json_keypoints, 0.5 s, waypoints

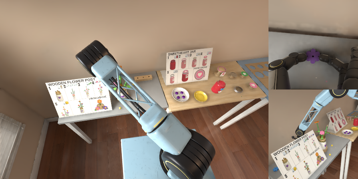R 818 383 7, 30 -3 -95, 6 -100 5, 35, tips 0 -31 158, 30 120 161, 0 27 160, -30 119 162. Base. Camera 12 194 981, 57 -8 -82, -13 -99 0
{"arm": {"points": [781.9, 386.9, 121.5, 816.0, 410.3, 5.5, 819.2, 355.5, 8.4], "thumb": [0.0, -31.2, 157.7], "index": [30.3, 120.4, 160.5], "middle": [0.0, 27.0, 159.8], "ring": [-30.3, 118.7, 162.2]}, "base": [0.0, 0.0, 0.000]}

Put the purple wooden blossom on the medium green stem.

{"arm": {"points": [780.6, 383.8, 156.3, 812.7, 399.4, 40.0, 815.8, 359.5, 42.4], "thumb": [0.0, -26.3, 155.8], "index": [30.3, 105.7, 170.8], "middle": [0.0, 18.9, 156.9], "ring": [-30.3, 106.0, 171.4]}}
